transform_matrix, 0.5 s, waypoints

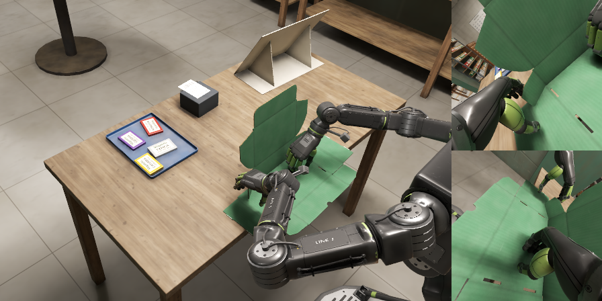R 488 -58 820, -1 -10 -100, 13 99 -10, 29, tips 15 24 125, 21 67 125, 4 69 125, -12 70 121, -28 72 109. L 507 187 853, 15 -2 -99, -98 13 -15, 70, tips 15 -4 125, 21 -90 125, 4 -89 125, -12 -89 122, -28 -92 108. Base. Camera -57 936 1921, 50 -53 -69, -70 -71 5
right matrix: -0.992 0.128 -0.006 0.488 0.128 0.987 -0.099 -0.058 -0.007 -0.099 -0.995 0.820; gripper: 0.029; thumb: 0.015 0.024 0.125; index: 0.021 0.067 0.125; middle: 0.004 0.069 0.125; ring: -0.012 0.070 0.121; little: -0.028 0.072 0.109
left matrix: -0.127 -0.981 0.145 0.507 -0.992 0.125 -0.020 0.187 0.001 -0.147 -0.989 0.853; gripper: 0.070; thumb: 0.015 -0.004 0.125; index: 0.021 -0.090 0.125; middle: 0.004 -0.089 0.125; ring: -0.012 -0.089 0.122; little: -0.028 -0.092 0.108
base: 0.000 0.000 0.000

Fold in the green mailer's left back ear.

right matrix: -0.992 0.129 -0.004 0.488 0.129 0.986 -0.104 -0.060 -0.009 -0.104 -0.995 0.815; gripper: 0.032; thumb: 0.015 0.024 0.124; index: 0.022 0.076 0.126; little: -0.028 0.071 0.109
left matrix: 0.011 -0.990 0.141 0.488 -1.000 -0.011 0.001 0.131 0.001 -0.141 -0.990 0.867; index: 0.021 -0.089 0.125; ring: -0.012 -0.090 0.122; little: -0.027 -0.092 0.109
